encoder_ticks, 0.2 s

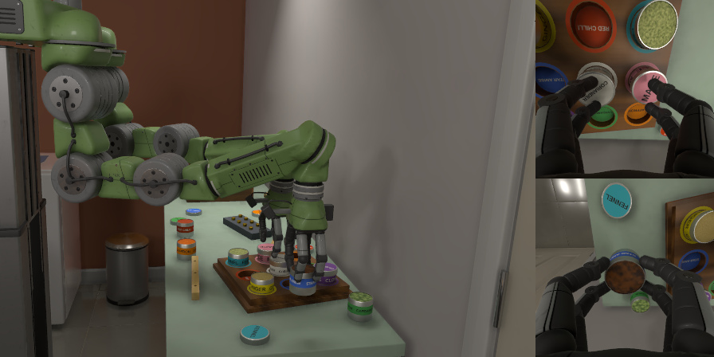R joints 23 1 79 34 118 150 6, 517 -379 134, 0 0 -100, 0 100 0, 35, tips 18 -25 146, 18 26 147, -18 27 146, -18 -27 146. L joints -36 28 55 16 43 -132 3, 528 -98 89, -3 13 -99, -16 98 13, 62, tips 18 36 146, 18 -42 149, -18 -41 149, -18 37 147. Torso joints 724. Base. Camera 228 -1262 515, 22 95 -21, 97 -22 4
2304,2060,2945,2432,3394,3752,2114,35,18,-25,146,18,26,147,-18,27,146,-18,-27,146,1639,2367,2675,2230,2534,549,2077,62,18,36,146,18,-42,149,-18,-41,149,-18,37,147,724,0,0,2048

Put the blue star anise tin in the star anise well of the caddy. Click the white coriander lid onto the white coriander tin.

2234,2027,2962,2454,3382,3767,2139,20,18,-16,143,19,13,143,-17,14,143,-17,-13,142,1640,2187,2859,2282,2600,458,2135,62,18,36,146,18,-40,148,-18,-40,147,-18,37,147,726,0,0,2048
